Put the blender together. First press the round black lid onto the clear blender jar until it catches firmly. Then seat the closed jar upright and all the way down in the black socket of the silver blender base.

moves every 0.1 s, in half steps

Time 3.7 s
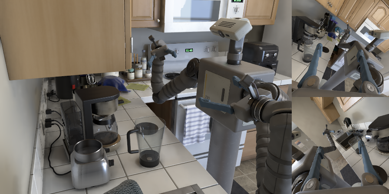C522 R522568551502507400408539501124e525647623 L561567433461507592583460538124e603642393

hold
R497516498503498502500 L490514500496500502500
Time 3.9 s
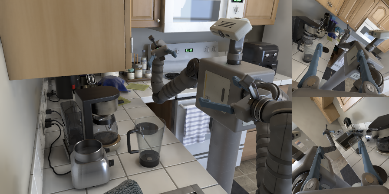C522 R522568551502507400408539501124e525647623 L561567433461507592583460538124e603642393

R491540496507494507500 L476538500488500504500
R480574494514490512500 L454568500479500505500
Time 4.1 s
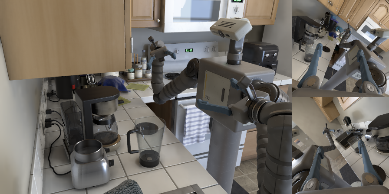C522 R522572550504509400407538500124e526648623 L559570434461509592584462539124e604642393

R472602491520486516500 L435596499472500509500
R468622490525486520500 L423614498466498510500e548514501
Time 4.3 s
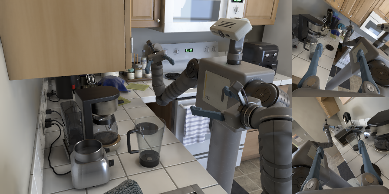C522 R519580549507514401406533498124e531651623 L554577434461515591585467542124e607643393

R466632489527484524500 L419624497463498511500e546510500
R465636490527484524500 L416628498462498513500e540506499
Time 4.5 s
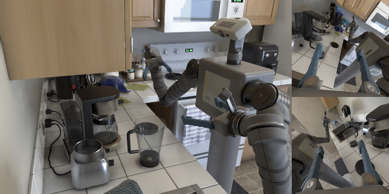C522 R516590549510522403404528496124e537653625 L547587433460523589585474545124e611644394

R464636489527482524500 L416628498460498511500e537502496
R464638489530484523500 L416628498460498511500e528500498
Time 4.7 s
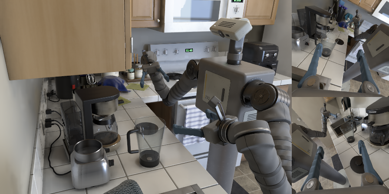C522 R513601548513529405403522493124e542653628 L541597433459530586586482548124e614645393

R464638489529484525500 L416628498460498511500e521500498
R465638490529484525500 L422618497463498511500e513500499
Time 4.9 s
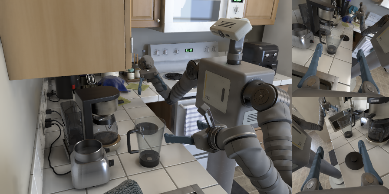C522 R511612547515538409402516490124e546652632 L534607433458538582587490549124e616645393

R464636492527484524500 L432602497469498510500e507502500
R464636492527484524500 L451574497475498507500e502502501
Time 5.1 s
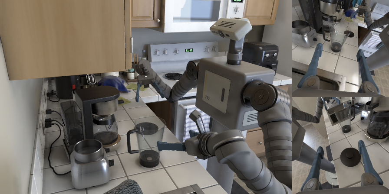C522 R508623546517545412402511486124e548650635 L529615433456543579587497550124e616645393

R462636491529484525500 Le502502501
R467626492528484522500 L488518499
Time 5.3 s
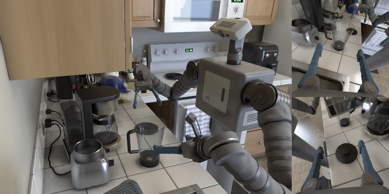C522 R505634545518553417402505482124e549648638 L526619433456546577587500550124e616645393

R471610492524486519500
R479578495517490514500
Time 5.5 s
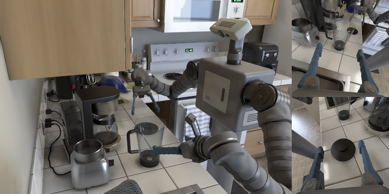C522 R502642545519559421402502478124e548645640 L526619433455546576586500550124e616645393

R487546498 L500500500
hold
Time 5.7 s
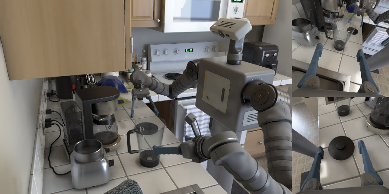C522 R501646544519561423403500477124e548644641 L526619433455546576586500551124e616645393

hold
hold
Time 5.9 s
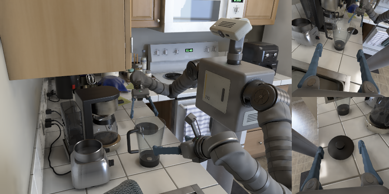C522 R501646544518561423403500477124e548644641 L526619433455546576586500551124e617645393

hold
Le505496496
Le523478482
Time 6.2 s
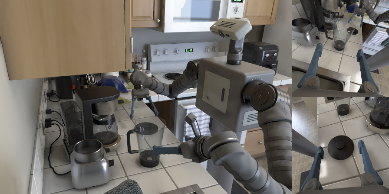C522 R501646544518561423403500477124e548644641 L526619433455546576586500551124e617645393

Le541456465
Le554438454
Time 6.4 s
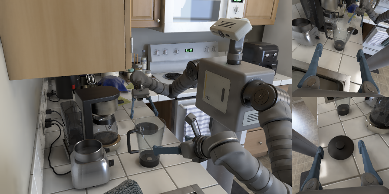C522 R501646544518561423403500477124e548644641 L526619433455547576586500550124e619642391

Le559426451
Le557418452
